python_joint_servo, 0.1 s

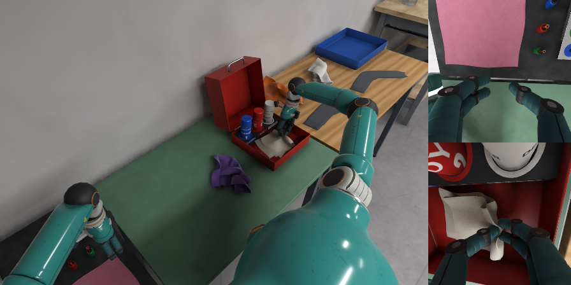R joints 67 94 -61 70 -67 78 -99, 465 -558 38, 0 19 -98, 0 -98 -19, 0, tips 0 -9 143, 12 6 145, -12 5 145. L joints 123 86 -96 113 -72 83 48, 451 283 161, -1 0 -100, 100 -2 -1, 28, tips 0 23 146, 12 -22 147, -12 -22 147. Torso joints 426. Base. Camera -43 319 948, 53 -48 -70, -69 -73 -2
right.servo_j([1.176, 1.642, -1.062, 1.228, -1.167, 1.363, -1.724])
right.gripper.move(0.000)
right.move_thumb(0.000, -0.009, 0.143)
right.move_index(0.012, 0.006, 0.145)
right.move_middle(-0.012, 0.005, 0.145)
left.servo_j([2.154, 1.509, -1.667, 1.967, -1.256, 1.444, 0.841])
left.gripper.move(0.028)
left.move_thumb(0.000, 0.023, 0.146)
left.move_index(0.012, -0.022, 0.147)
left.move_middle(-0.012, -0.022, 0.147)
torso.move(0.426)
base.move(0.000, 0.000, 0.000)

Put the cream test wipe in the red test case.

right.servo_j([1.185, 1.646, -1.066, 1.244, -1.201, 1.361, -1.703])
right.gripper.move(0.031)
right.move_thumb(0.000, -0.027, 0.146)
right.move_index(0.012, 0.026, 0.147)
right.move_middle(-0.012, 0.025, 0.147)
left.servo_j([2.155, 1.432, -1.645, 1.968, -1.251, 1.437, 0.868])
left.gripper.move(0.029)
left.move_middle(-0.012, -0.022, 0.146)
